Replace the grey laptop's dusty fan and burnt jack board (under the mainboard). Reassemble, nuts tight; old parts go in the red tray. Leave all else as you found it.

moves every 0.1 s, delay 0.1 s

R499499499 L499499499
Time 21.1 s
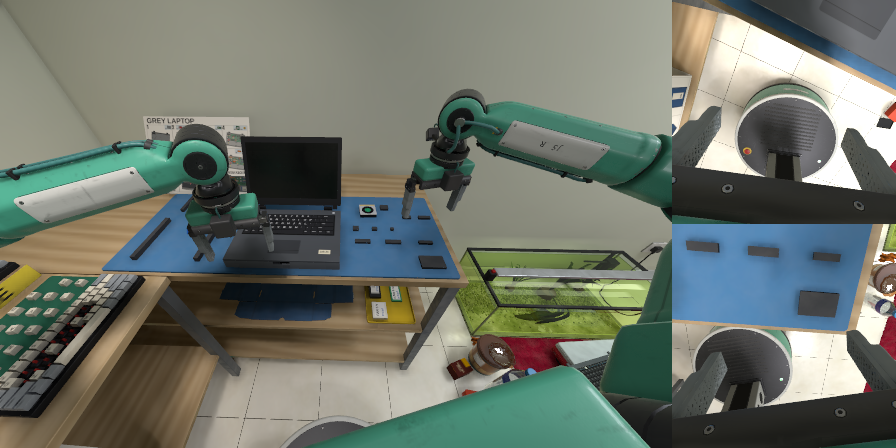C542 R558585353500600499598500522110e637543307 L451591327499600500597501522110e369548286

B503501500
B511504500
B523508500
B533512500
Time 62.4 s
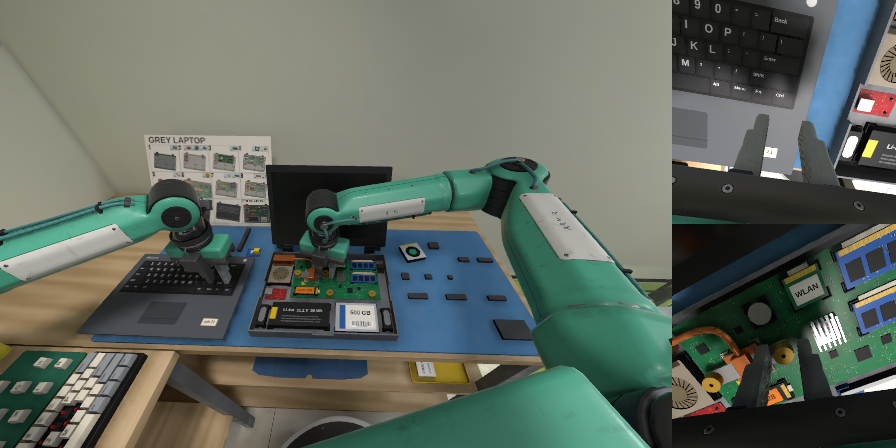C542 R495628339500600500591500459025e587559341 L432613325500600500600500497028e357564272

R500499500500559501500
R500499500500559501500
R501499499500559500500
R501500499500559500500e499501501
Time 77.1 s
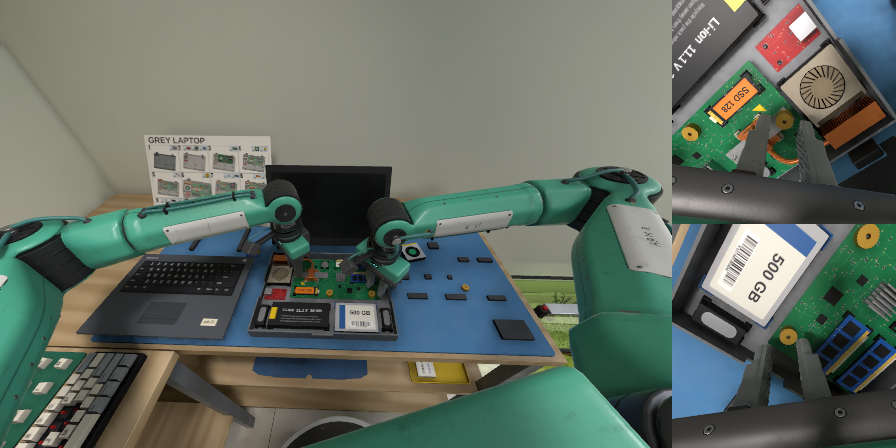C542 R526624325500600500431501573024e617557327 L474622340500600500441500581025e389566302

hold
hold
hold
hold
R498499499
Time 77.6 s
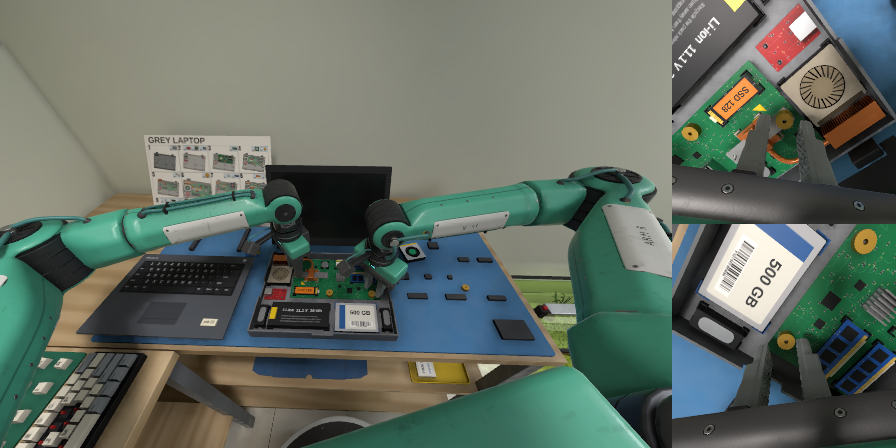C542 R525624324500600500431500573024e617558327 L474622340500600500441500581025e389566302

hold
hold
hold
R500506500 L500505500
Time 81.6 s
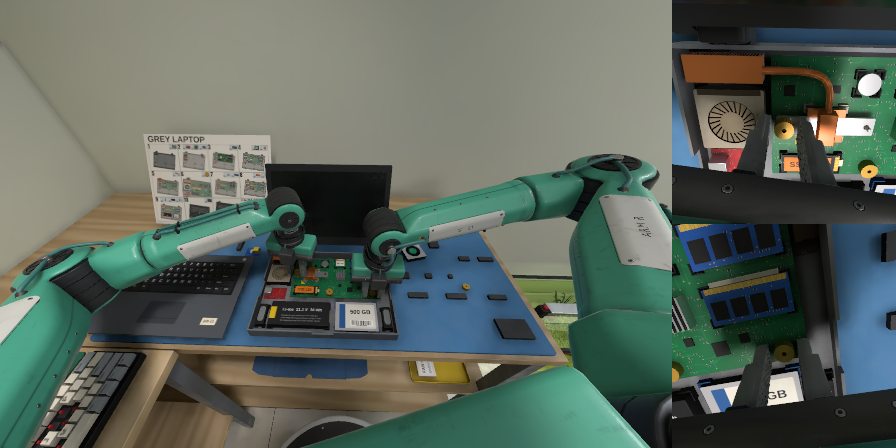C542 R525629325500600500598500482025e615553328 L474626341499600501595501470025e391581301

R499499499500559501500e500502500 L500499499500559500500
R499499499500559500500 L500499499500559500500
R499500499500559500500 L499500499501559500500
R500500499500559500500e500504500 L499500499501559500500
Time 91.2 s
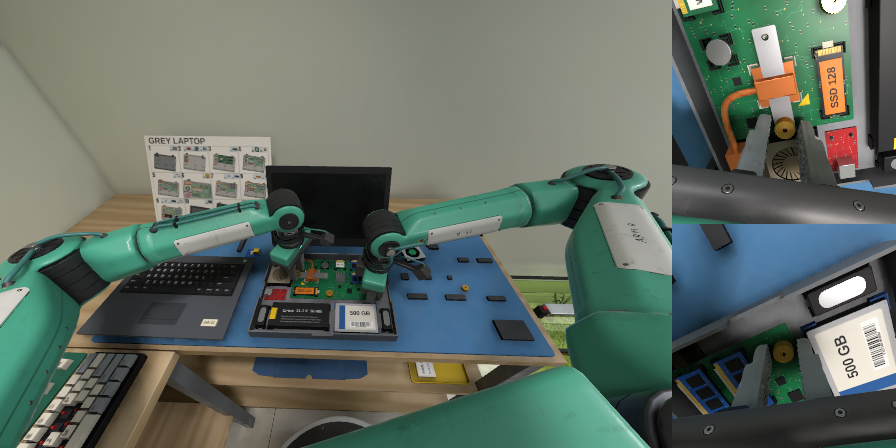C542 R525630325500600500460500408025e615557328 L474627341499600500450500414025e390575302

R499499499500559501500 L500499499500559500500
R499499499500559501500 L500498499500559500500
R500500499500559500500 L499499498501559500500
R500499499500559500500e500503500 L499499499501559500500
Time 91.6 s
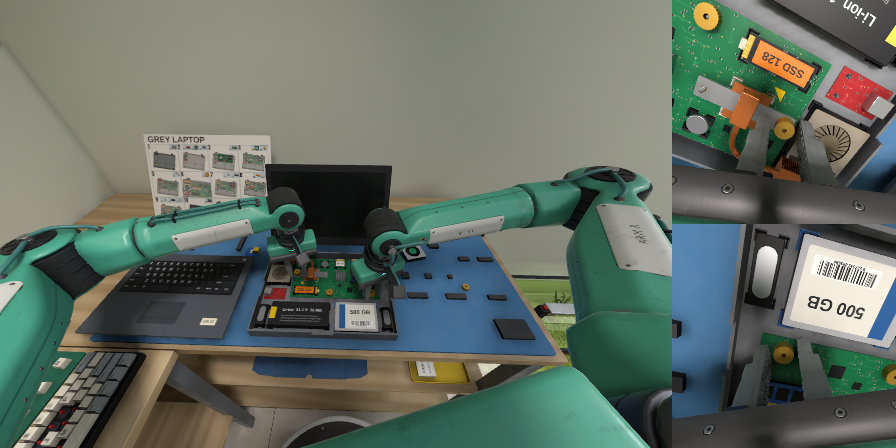C542 R525629325499600500404499474025e616557327 L474626341499600500401499485025e390571302

R500499499500551500475 L499499499500551500475e500493501
R499499499500509500500 L500499499500510500500
R499499499500464499500 L500499499500465500500
R499499499500444499500e497496502 L499499499500444500500
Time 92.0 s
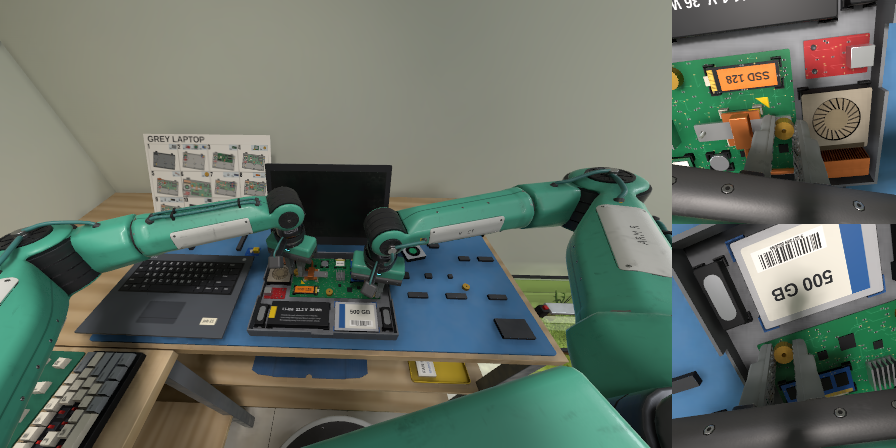C542 R525629325500600500401500511017e616558327 L474626341499600500403499524017e390569303

R499499499501441500500 L499499499500440500500
R499499499501441500500 L499499499500440500500
R500499499500441500500e500496500 L500499499500441500500
R500499499500441499500 L499499499500441500500
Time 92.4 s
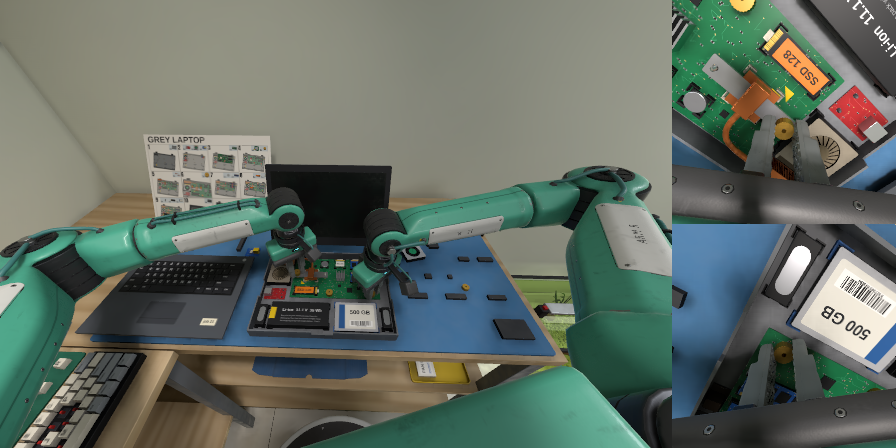C542 R525629325500600500429500430017e616557328 L474627341499600500421499439017e390572302

R500499499501441499500e499496501 L499499499500441500500
R499499499501441500500 L499499499500441500500e500506499
R499499499501441500500 L499499499500441500500
R500499499501441499500e498496501 L499499500500441500500
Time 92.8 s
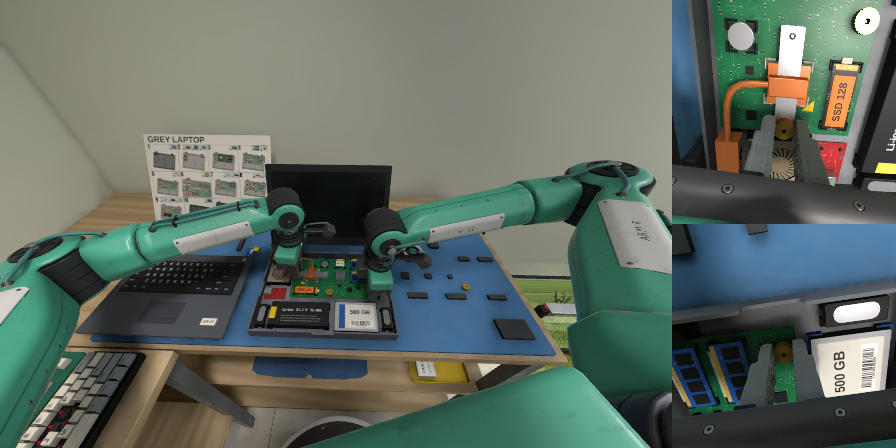C542 R525629325500600500510500401017e615555328 L474626341499600501498501400017e390575302

R500499499501441499500 L499499500500441500500
R499500499500441499500 L499499500500441500500e500506499
R499500499500441500500e497495501 L499499500500441499500
R499500499500441500500 L499499500500441499500
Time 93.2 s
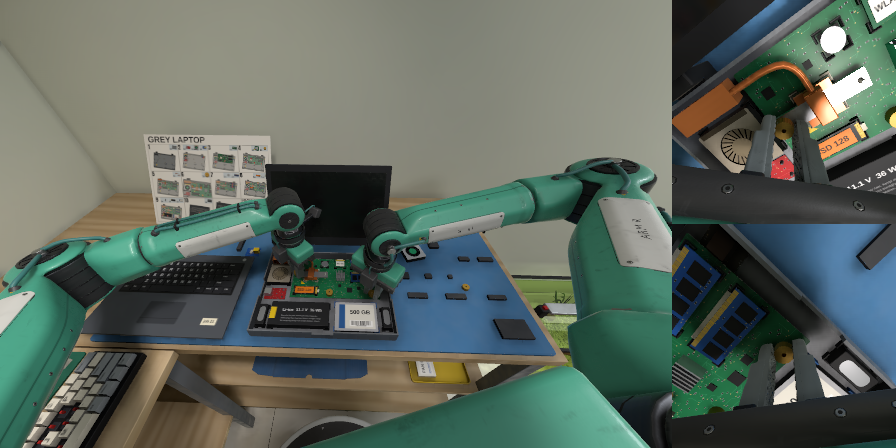C542 R525629325500600500584500446017e615554328 L474626341499600501577501436017e391578302

R500500499500441500500 L499499500500441500500
R500500499500441499500 L499499500500441500500
R500500499501441499500e498496501 L499499500500441499500e500509498
R500500499501441500500 L499499500500440499500
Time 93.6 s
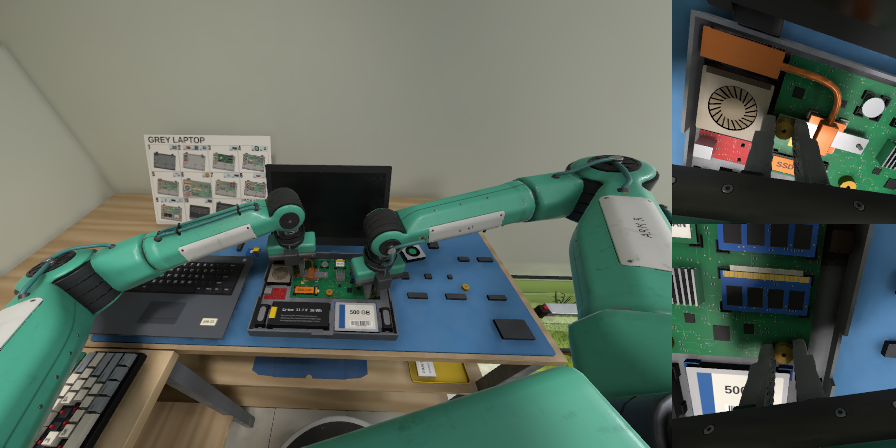C542 R525629325500600500595500532017e615553328 L474627341499600500598501520017e391582301

R500500499500445499500 L499499500500445500500
R500500499500466499500 L499499500500466500500
R500500499500488500500 L499499500501488500500
hold
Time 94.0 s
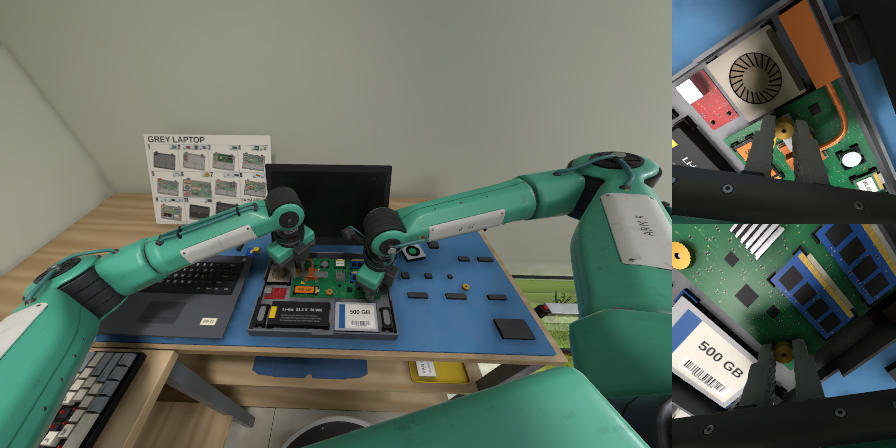C542 R525629325500600500557500582017e614551328 L474626341499600500567500575017e392586300

hold
R500500499500525500510e497497501 L499499500500525500510
R500500499500550500508 L499499500500550500508
R499500499500559500500 L499500499501559500500
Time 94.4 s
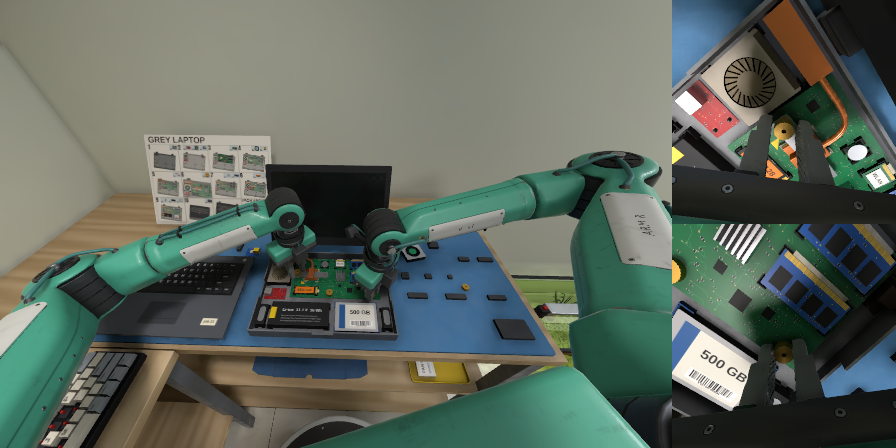C542 R525630325500600500575500566026e614551328 L474627341499600500583501556026e392585300

R499499499500560500500 L500500498501560500500
R500498499500560500500e500503500 L500499499501559500500e499488503
R500499499500559501500 L500498499500559500500
R499499499500559501500e500502500 L499499499500559501500
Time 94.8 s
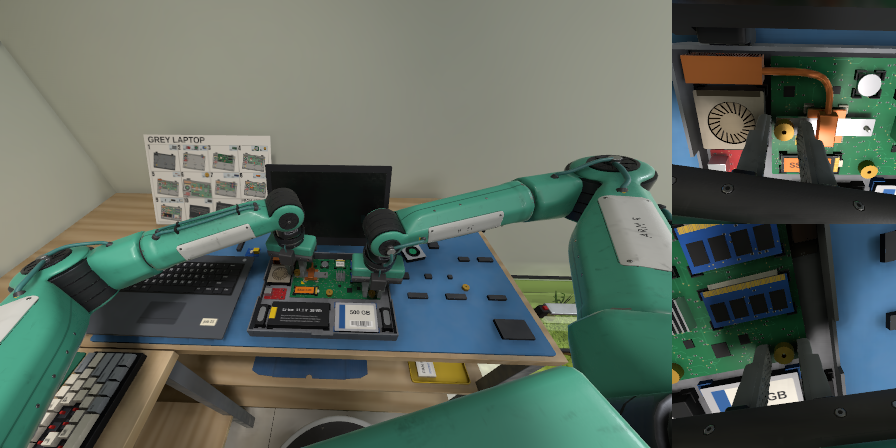C542 R525629325500600500598500482025e615553328 L474627341499600501595501470025e391580301

R500499499500559500500 L500499499500559500500
R500499499500559500500 L500500498500559500500
R499500499500559501500e501505499 L499499499501559500500
R499499499500559501500 L500499499501559500500e500493502
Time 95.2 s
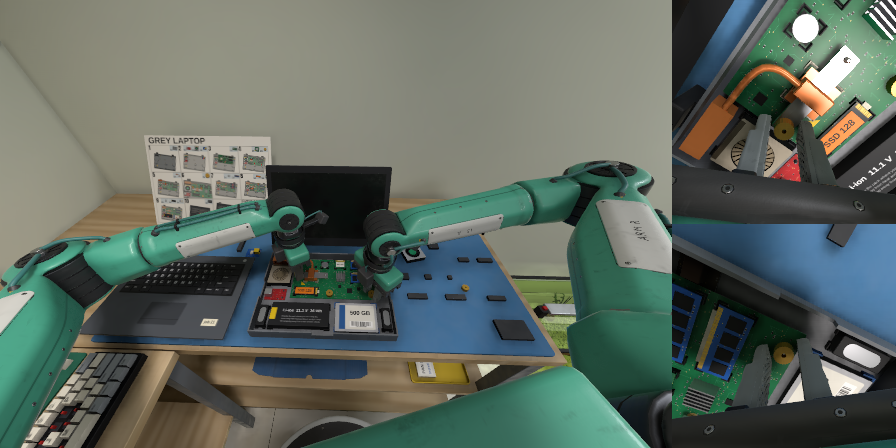C542 R525630325500600500547500412025e615555328 L474627341499600500536501407025e391577301

R499498498500559500500 L500499499500559500500
R500498498500559500500 L500498499500559500500
R500500499500559500500 L499500498500559500500
R500499500500559500500e500504500 L499499499501559500500e500492501
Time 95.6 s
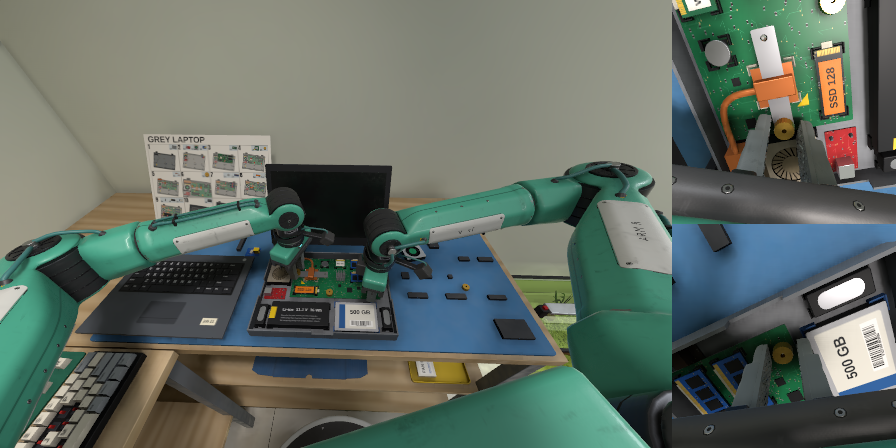C542 R525629325500600500460500408025e615555328 L474626341499600500449500414025e390574302

R499500499500559500500 L500499499501559500500
R499499499500559501500e499502500 L500499499501559500500
R499499499500559501500 L500500499500559500500
R500499499500559500500 L499499499500559500500
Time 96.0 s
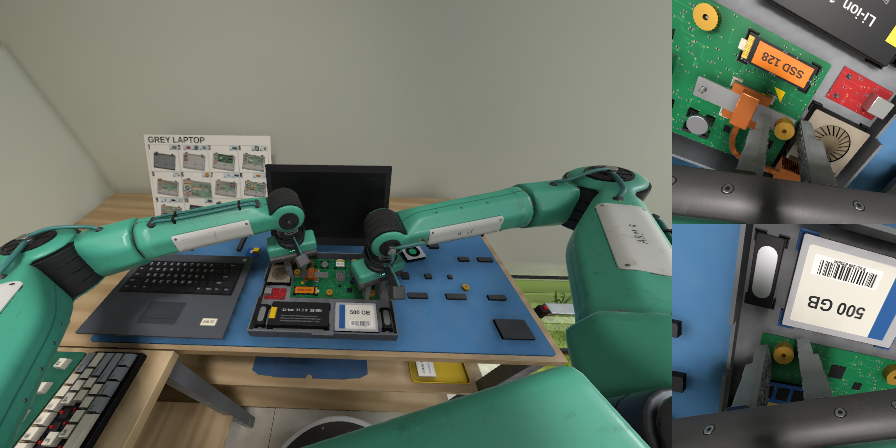C542 R525630325500600500403500474025e616558328 L474627341499600501401499486025e390571302

R500500499500551500475 L499499499500551500475
R500499499500509500500e499499501 L499499499500509500500e499500500
R499499499500464500500 L500499499500465500500
R499499498500444499500 L499499499500445500500
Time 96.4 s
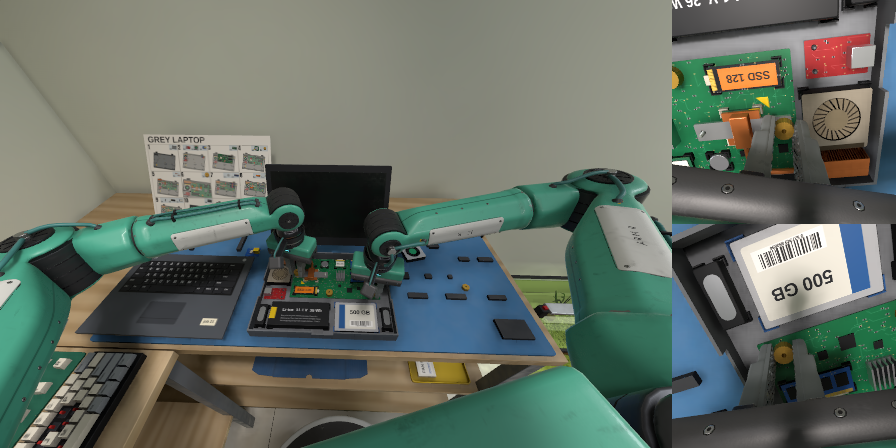C542 R525629325500600500401500511017e616558327 L474626341499600500403499523017e390570302

R500499499501441499500e498496501 L500499499500441500500e499504499
R500499499500441500500 L499499499500440500500
R500499499500441500500e499495500 L500499499500441500500
R500499499501441499500 L500499499500441500500
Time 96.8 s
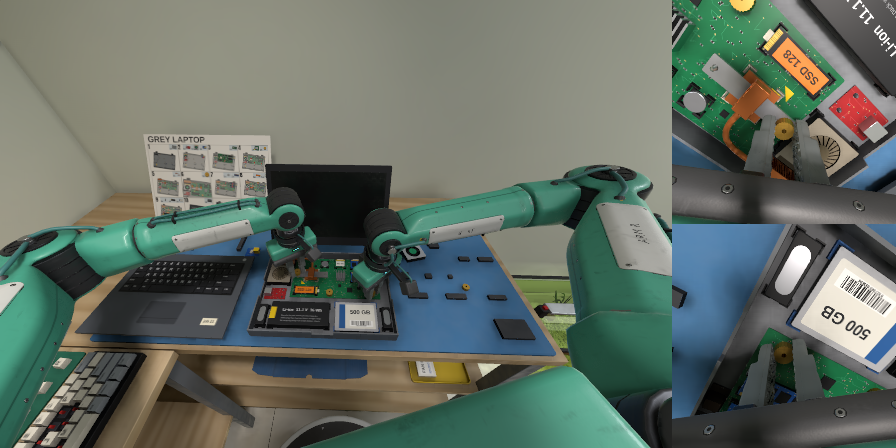C542 R525629325500600500429500430017e616557328 L474626341499600500421500439017e390572302

R500499499501441499500 L499499499500441500500e500505499
R500499499500441500500 L499499499500441500500
R500499499500441500500 L499499499500441500500
R500499499501441499500e499497501 L499499499500441500500
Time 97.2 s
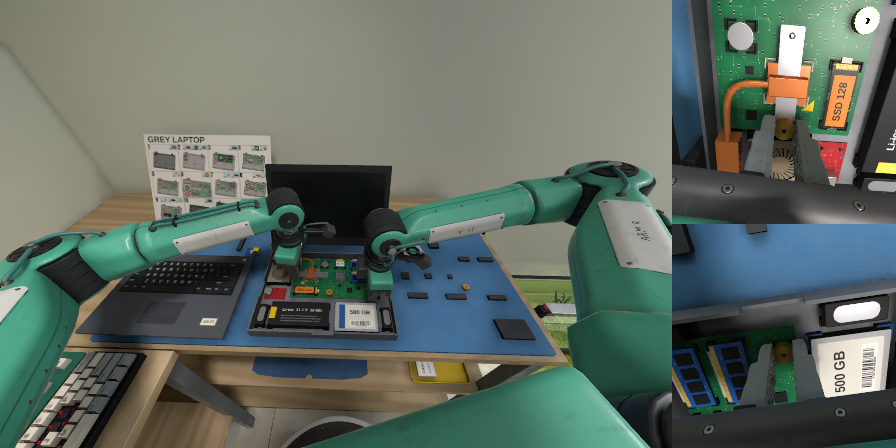C542 R525629325499600500510500401017e615555328 L474626341499600501498501400017e390574302

R500499499501441499500 L499499499500441500500
R500499499501441499500e498495501 L499499500500441500500e501506499
R500499499500441500500 L499499500500441500500
R500499499500441499500e499497501 L499499500500440500500
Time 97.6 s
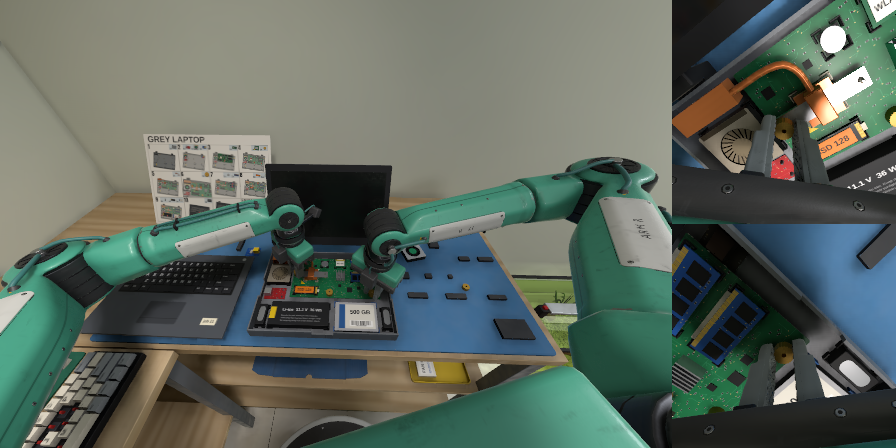C542 R525629325500600500584500446017e615554328 L474627341499600501577501436017e391578301

R500499499501441499500e499496501 L499499500500440499500
R500499499501441500500 L499499500500441499500
R500499499500441499500e498496501 L499499500500441500500e502508499
R500499499500441499500 L499499500500441500500
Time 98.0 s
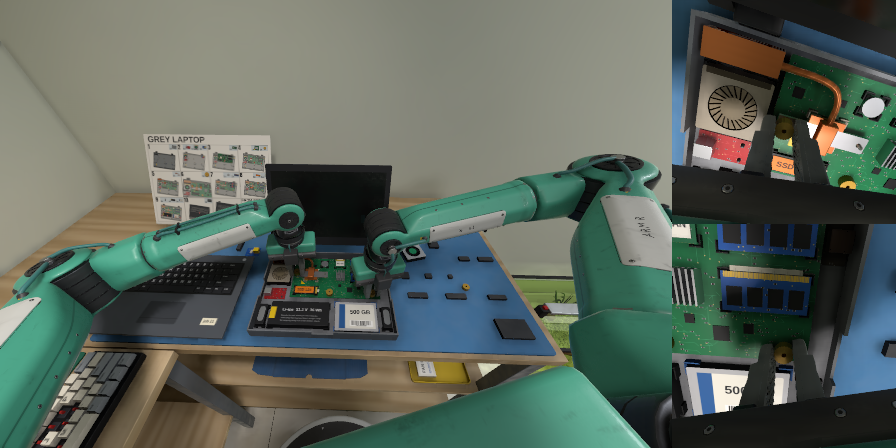C542 R525629325499600500595501532017e615552328 L474626341499600500598501520017e391582301

R500499499501449499510 L499499500500449500510
R500499499501490500508e499498500 L499499500501490500508
R499499499500535500500 L499499499501535500500e498492501
R499498499499556500500 L500499498500556500500
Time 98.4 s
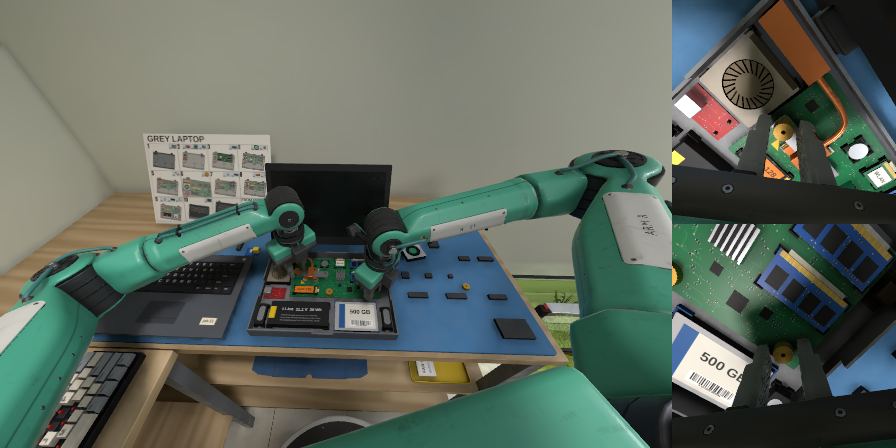C542 R525629325499600501576500565025e615550328 L474626341499600501583501555025e392584300

R499499499500559500500 L500498499500559500500
R500500499500559500500 L500499499500559500500
R500499499500559500500e500503500 L499499499500559500500e498490501
R500498499500559501500 L499499499500559500500
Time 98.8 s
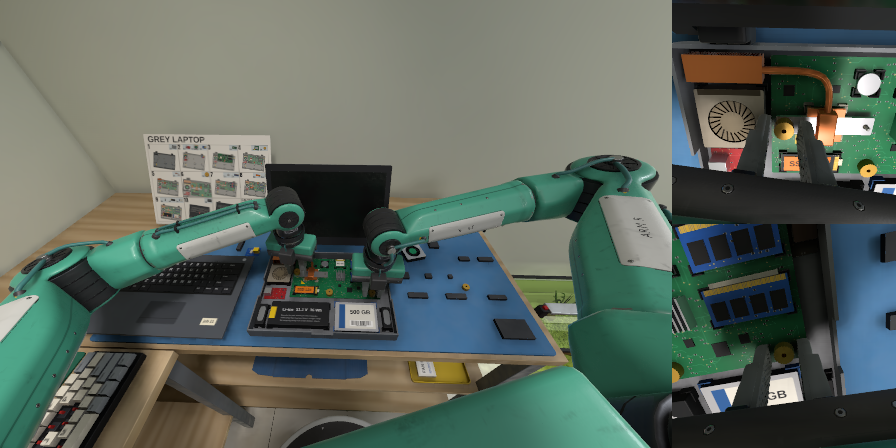C542 R525629325500600500598500482025e615553328 L474626341499600501595501470025e391581301

R499498499500559501500e499501500 L500499499500559500500
R499499499500559500500 L500500499501559500500
R499500499500559500500 L500499499501559500500
R500500498500559501500e501505499 L499499499500559500500
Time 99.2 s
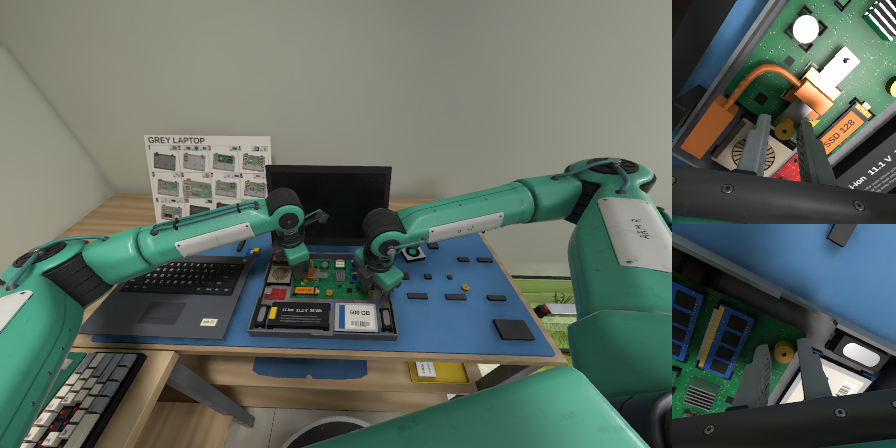C542 R525629325500600500547500412025e615554328 L474627341499600501536501407025e390577301

R500499499500559501500 L500499499500559500500e500491502
R499498499500559500500 L500499499501559500500
R499499499500559500500 L500498499501559500500
R500500499500559500500e501504500 L499499498500559500500
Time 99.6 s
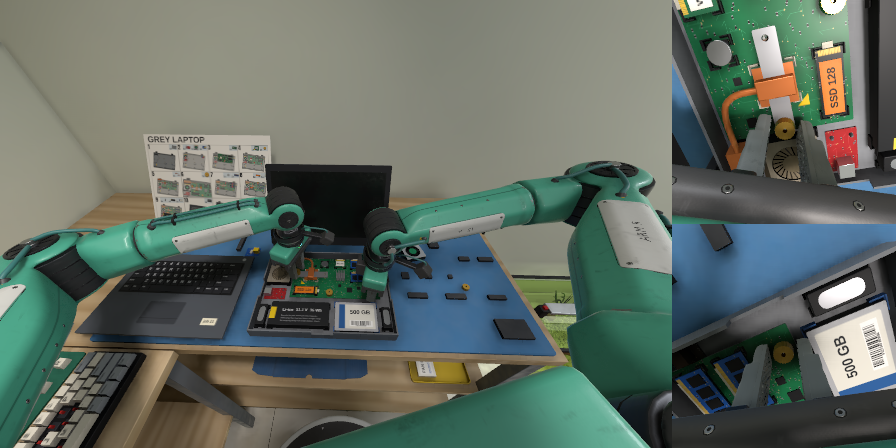C542 R525629325500600500461500408025e615555328 L474626341499600501450500414025e390573302

R500500499500559500500 L499499499500559500500
R499499499500559500500e500503500 L500499499501559500500e501494501
R499499499500559501500 L500499499501559500500
R500499499500559500500e501504500 L500499499500559500500
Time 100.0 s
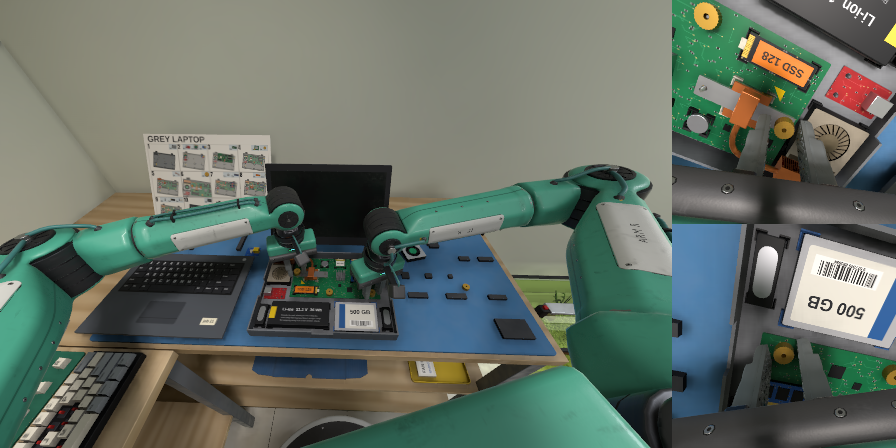C542 R525629325500600500404500474025e616557328 L474626341499600501401499486025e390571302

R500499499500551500475 L499500499500551500475
R499499499500509500500 L499499499500510500500e500499500
R500499499500465500500 L499498499500465500500
R500499499500445500500e498495501 L499498499500444500500e500502500
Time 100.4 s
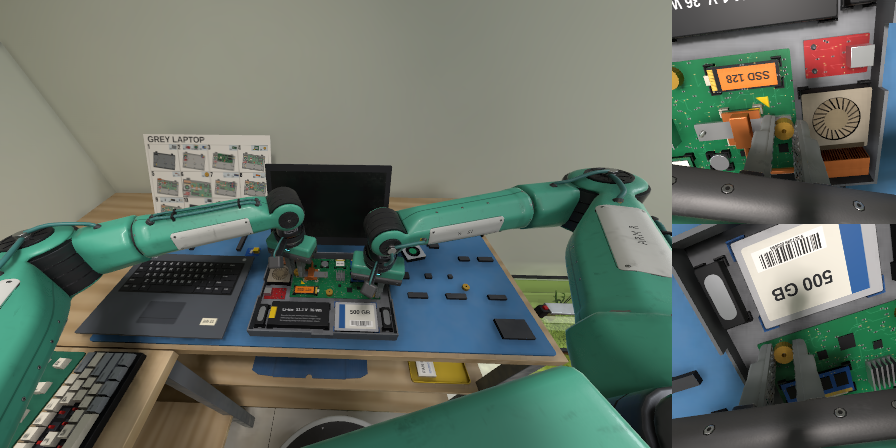C542 R525629325500600500401500511017e616558327 L474626341499600500403499524017e390570302

R500498499501441499500 L499498499500440500500
R499498499501440499500 L499498499500441500500
R499498499501441500500e497494501 L499497499500441500500
R499498499500441500500 L500497499500441500500
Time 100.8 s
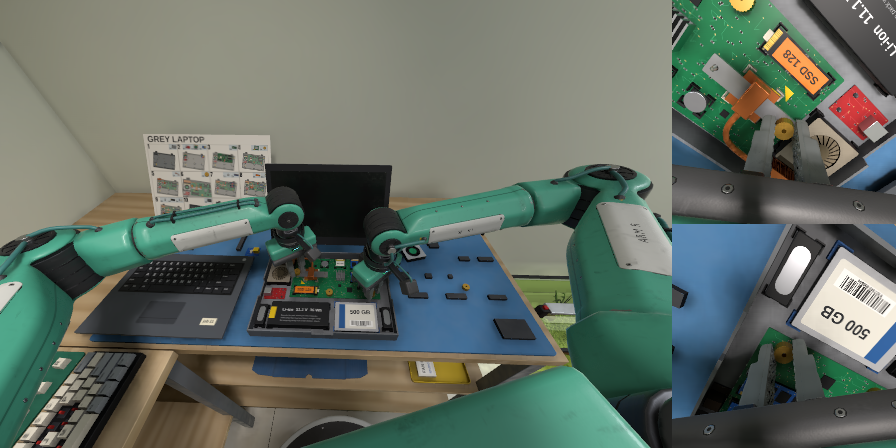C542 R525629325500600500429500430017e616557328 L474626341499600500420500439017e390571302

R500498499500441499500 L500497499500441500500
R500498499501441500500 L500497499500441500500
R499497499501441500500e499495500 L500497499500441500500e501505500
R499497499501441500500 L499496499500441500500
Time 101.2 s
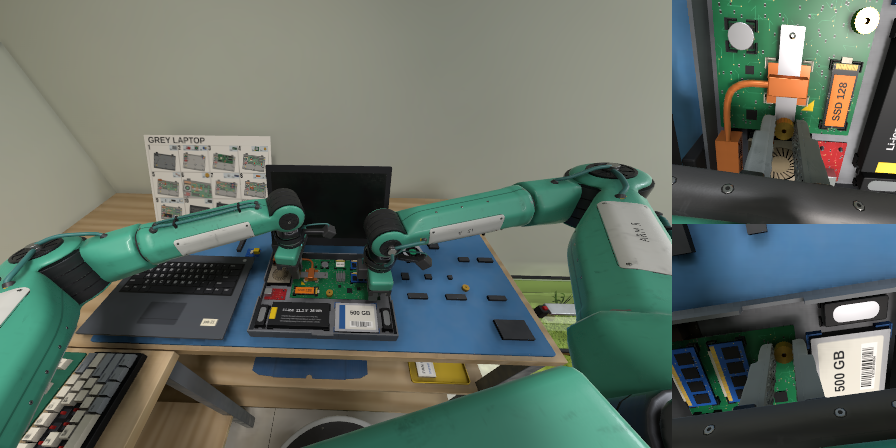C542 R525629325499600500510500401017e616556327 L474627340499600501498501400017e390575302

R499497499501441499500 L499496499500441500500
R500497499501441499500e498495501 L499496499500441500500
R500497499500441500500 L500496499500441499500
R500497498500441500500 L500496499500441499500e502505500
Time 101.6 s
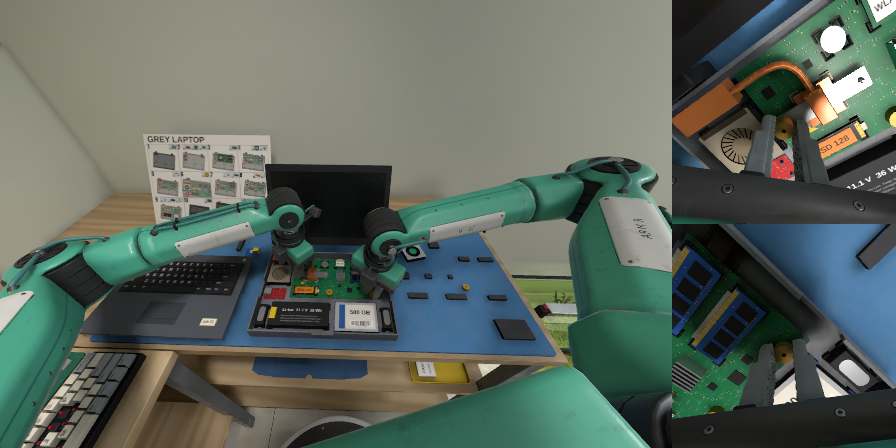C542 R525629325500600500584500446017e615554328 L474626340499600501577501436017e391578301

R500497498501441500500e499495500 L499496499500441500500
R500497498501441499500 L499496499500441500500
R499497499500441499500 L499498499500441500500
R499499499500441499500e499499501 L499500500500441500500
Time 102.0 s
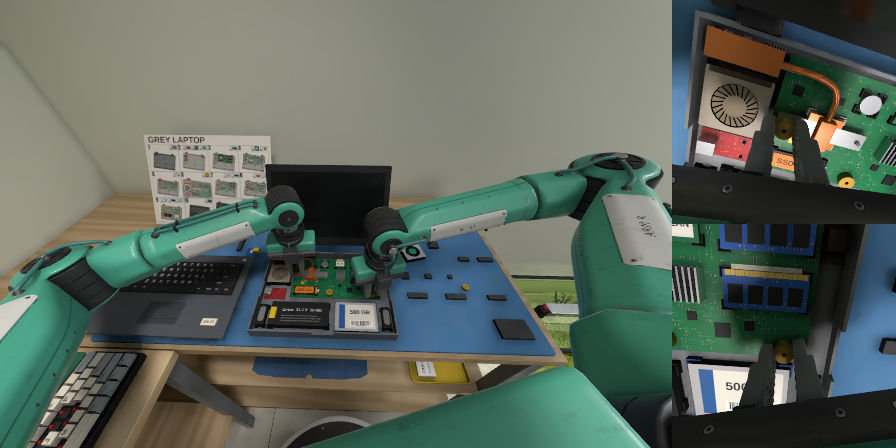C542 R525628325500600501595500532017e615552328 L474625341499600501598501520017e391580301

R500499499500445499500 L500500500500445499500
R500499499500466500500 L500500498500466499500
R500499499500488500500 L500499498500488500500
hold
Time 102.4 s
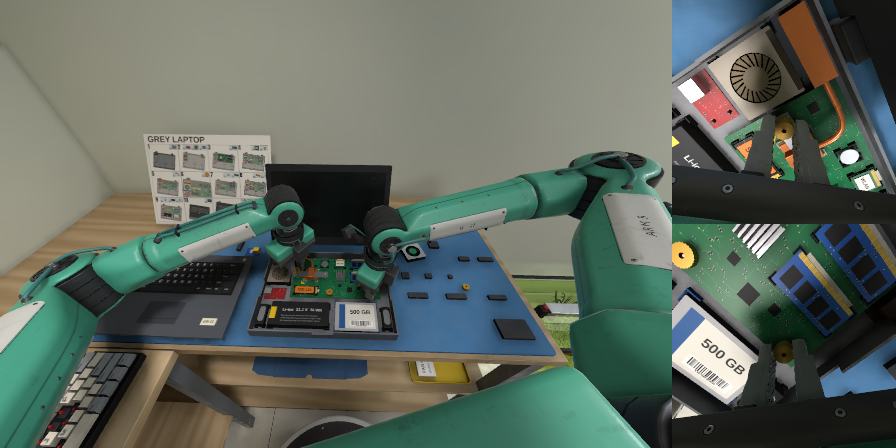C542 R525628325500600500557500582017e615551328 L474625341500600501567500574017e392584300

hold
R499490499e498492500 L499492499
R500481499 L499485499
R502480500500501500500 L498486498500502500500
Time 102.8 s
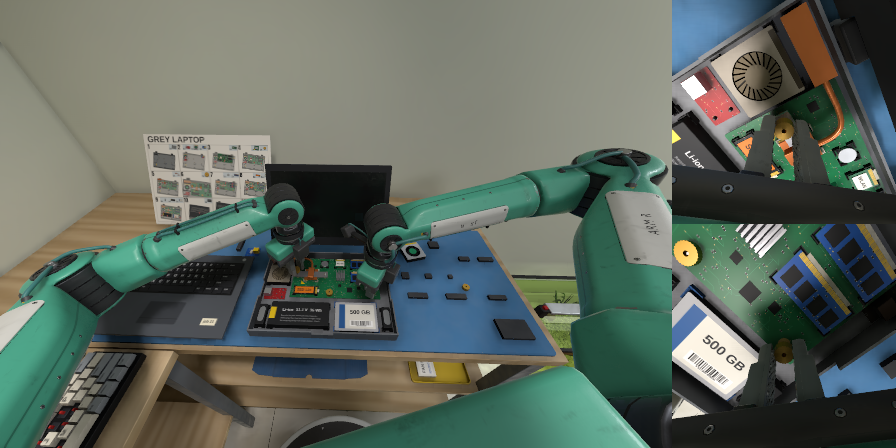C542 R525625325500600500557500582017e615550328 L474623341499600500566500575017e392584300

R506485502500503500500 L498492497500503500500
R512491505500508500500 L498496498500505500500
R519496508500513500500 L498498498500508500500
R530498513500519500500 L496498496501512500500
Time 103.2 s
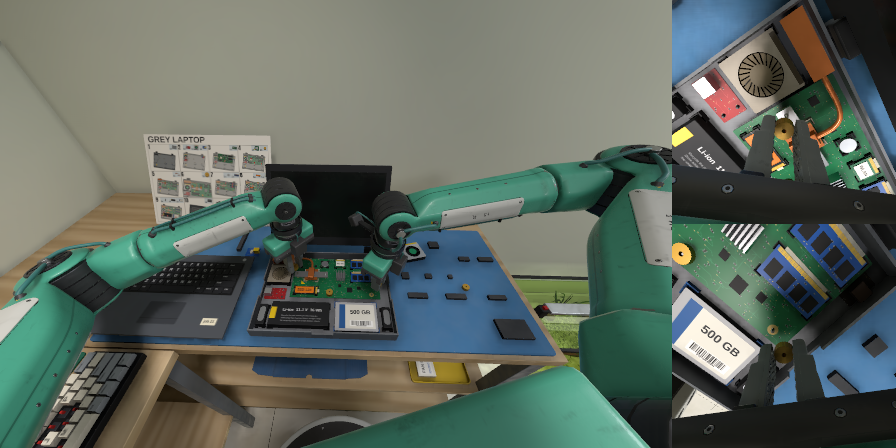C542 R529620327500600500563500577017e619547325 L474620340499600500571500571017e392582301

R540499518500524500500 L493498494501518500500e491495496
R544499520500527500500 L489499491500530500500e487494494
R544499520500527499500 L485499488500541500500e483494491
R544499520500527499500 L482499487500546500500
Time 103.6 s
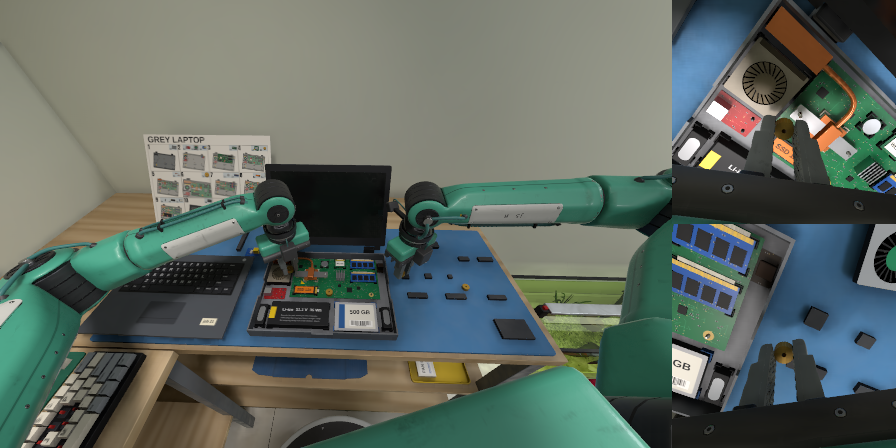C542 R546620335499600500587501549017e633550313 L470620337499600501592500540017e387580299

R544499520501528499500 L482499487500548500500
R543499519501527499500e520504473 L482500486500549500500
R540501518500524500500e515502477 L482499486500549500500
R533508515500517500500 L482499486500549500500
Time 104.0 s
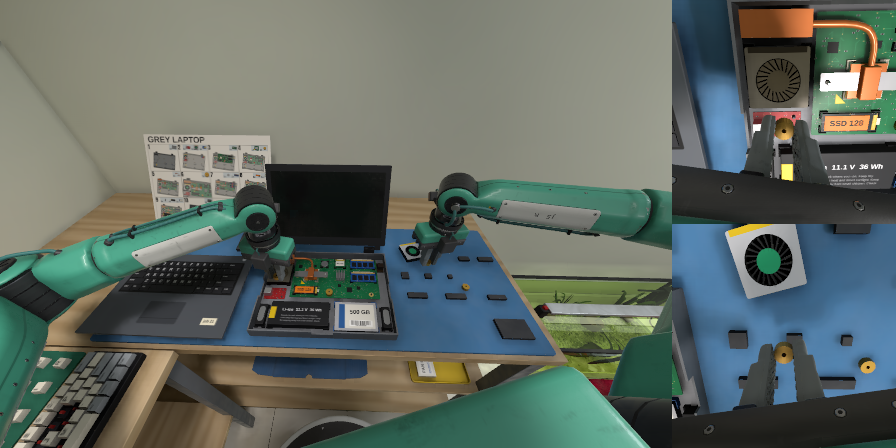C542 R566620344500600500599500510017e644552299 L462620332500600501595500468017e379578294

R525517511500510499500 L482500486500548500500e484494487
R516520507500505499500 L482499487500548500500e485493487
R509519504 L483499487500547500500e485494487
R503515501501500500500 L485500488500542500500e487497488
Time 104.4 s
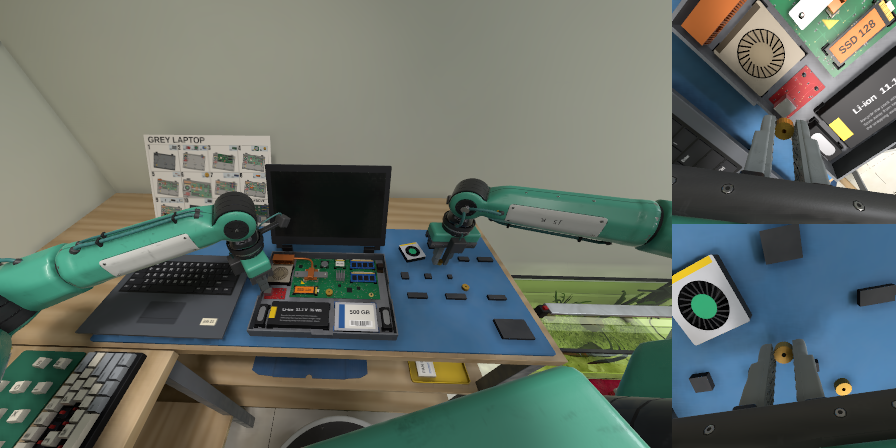C542 R576628348500600499600500496017e648554293 L455620327500600500549500413017e371576288

R501511500 L486501490501536500500e489497489
R500506499 L486507489501527500500
L486513489500519500500
L488517490500510500500
